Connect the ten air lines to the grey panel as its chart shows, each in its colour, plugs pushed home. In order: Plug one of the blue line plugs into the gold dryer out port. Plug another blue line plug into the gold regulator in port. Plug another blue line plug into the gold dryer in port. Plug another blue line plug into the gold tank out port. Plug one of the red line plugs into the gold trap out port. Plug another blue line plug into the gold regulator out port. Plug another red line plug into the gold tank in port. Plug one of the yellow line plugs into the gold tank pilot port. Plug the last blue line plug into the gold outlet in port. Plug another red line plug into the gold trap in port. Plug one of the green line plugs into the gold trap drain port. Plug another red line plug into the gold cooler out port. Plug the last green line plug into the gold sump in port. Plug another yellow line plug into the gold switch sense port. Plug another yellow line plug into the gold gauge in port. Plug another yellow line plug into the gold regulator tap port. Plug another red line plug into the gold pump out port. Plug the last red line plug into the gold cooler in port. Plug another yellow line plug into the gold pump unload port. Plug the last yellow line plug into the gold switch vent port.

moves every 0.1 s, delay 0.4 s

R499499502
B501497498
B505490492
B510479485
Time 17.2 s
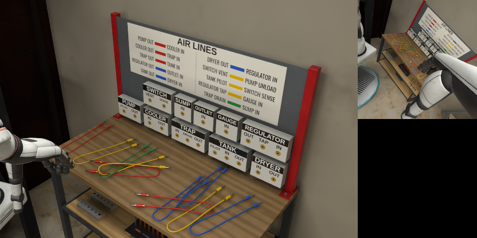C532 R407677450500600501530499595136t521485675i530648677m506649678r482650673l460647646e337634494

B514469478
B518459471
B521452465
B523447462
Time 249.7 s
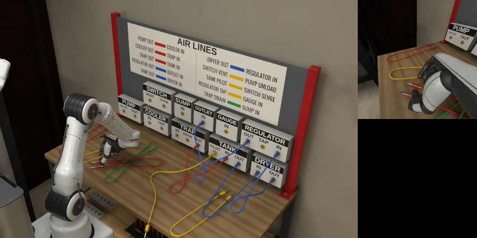C532 R403802640446583492485500599023t524535655i524597657m509562605r486557594l470556585e415675550

R497508481500501500500
R497511481i500494500
R498512485500501500500
R499512489
R500510491t499498499i500499499
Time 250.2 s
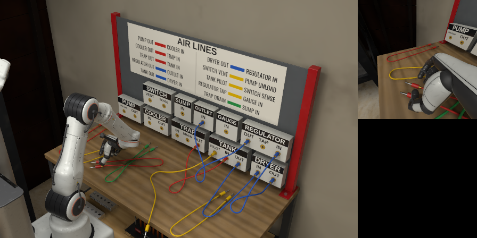C532 R403802639446584492486500599021t524537655i524596657m509562605r486557594l470556585e415675550

R501508492t499500499i501495498m500500499r500500499l500500499
R502507491t499499500i500499500m500500501r500499500l500499500
R502507489t500502500i500498500m500500501r500499500
R501508489i499503501m500500501r500500501
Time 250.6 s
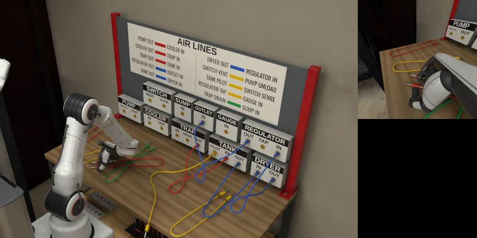C532 R402807633445583493487500599014t525541655i524591657m509562605r486557594l470556585e416675549

R500507493
Rl501501500
hold
Rt500500501
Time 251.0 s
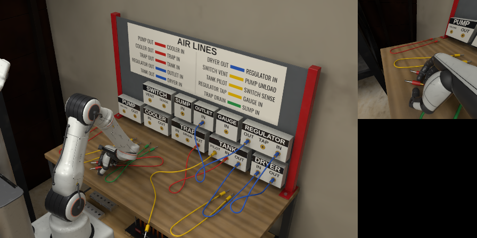C532 R402810629445584494487499599013t524541654i525588656m509562606r486557594l470555584e417675549

hold
Rt500503501i500498501
R499501501t499505500i500496500
R499501502i500495500
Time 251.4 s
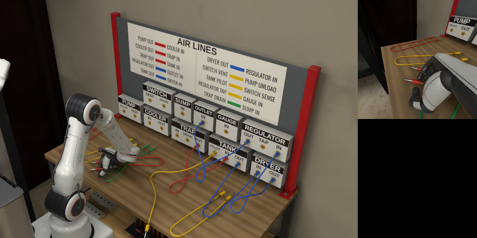C532 R403812627446584493487500599012t525543654i525590656m509562606r486557594l470556585e417675549

R499501502t499503500i500495500
Rt499502500i500495500
Rt499502500i500495500
Rt499503500i500495500
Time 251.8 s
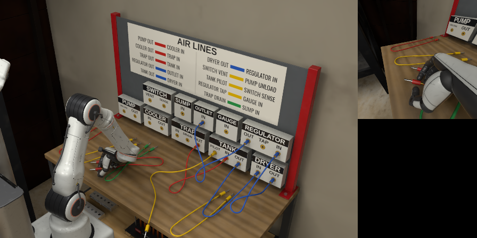C532 R403812627446584493487500599009t525545655i525588656m509562606r486557594l470556585e417675549

Rt499503500i500495500
Rt499499500i500499500
Rt500506498i501494497m500500498r500500497l500500498
Rt501512495i502489494m500499495r500500496l500500496
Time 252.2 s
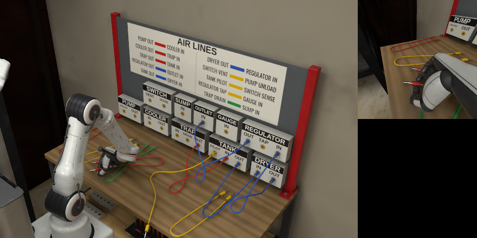C532 R402812628446584493487500599003t525548654i525583656m509561606r486557594l470556584e417675550

Rt501515493i503486492r500500496
Rt501515494i503486493m500500495r500500496l501501496
Rm500500495r500500496l501501496
Rr500500496
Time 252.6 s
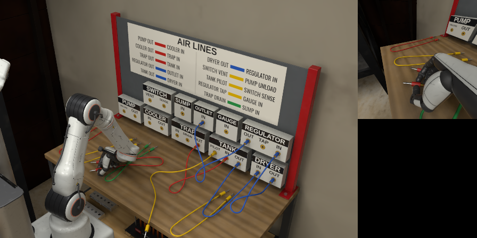C532 R402812628446584493488500599001t525549654i526581657m509561605r486557594l470556584e417675550

Rt501515493m500500496r500501496l500501497
Rm500500496r500501496l500501497
hold
Rm500501496r499501496l500501497
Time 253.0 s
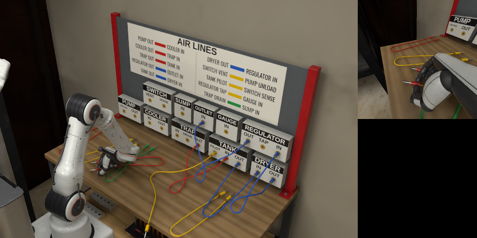C532 R402812628446584493487501599000t525550654i527579656m509561598r486557588l470557579e417675550

hold
hold
Rm500502498r500502499l500501499
hold
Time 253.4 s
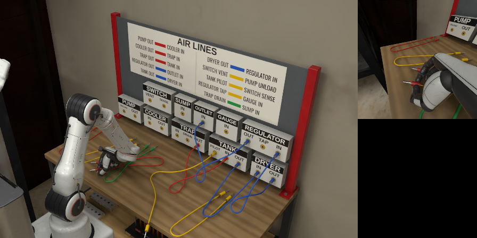C532 R402812628446584493487501599000t525550654i527579656m509561593r486558583l470558575e418675550

hold
R499491499502500499500r499502499
R498480498504500498500
R498466498507500496500t501511495i501490495m500500499
R499456497509501496500t500507497i500494498r500501499l500500499
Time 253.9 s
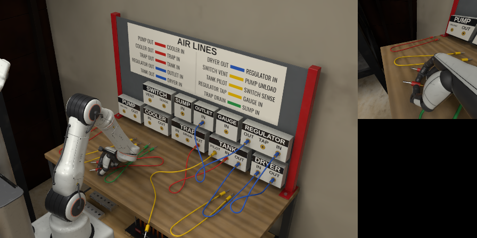C532 R402812628446584493487501599000t525550654i527579656m509564589r486559580l469560573e418675550

R504449497508505499500t500509496i500492497
R510446498506510504500t500510496i501491496l501500500
R516446500504514510500t501512495i502489494
R520449501502516514500t501513494i502488493m500500501
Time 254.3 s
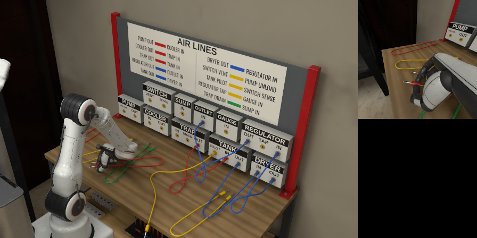C532 R402807628448585496487497599000t525550655i527579656m509564589r485561580l469560572e413672542

R522453502500517518500t502514493i503487492
R521458503499516520500i503486492
R521459504499514521500
R521458504499514522500
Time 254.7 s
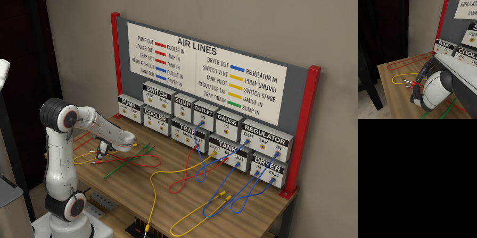C532 R405784628448584512499486599000t525551655i526579657m509564588r486561579l469560572e403666523

R522455504499514521500
R523450505500513520500
R521447506503513516500
R520443508506514511500
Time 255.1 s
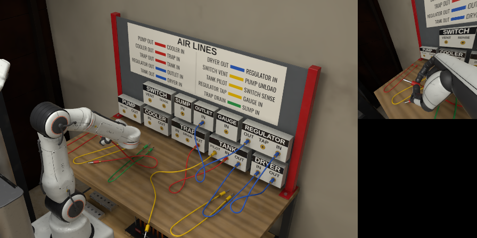C532 R414761631430565529530490595000t525551654i527579656m509564589r486562579l469560572e398666516

R517441507509515504500
R515439507512516499500
R512439508514518496500
R510439508514519494500
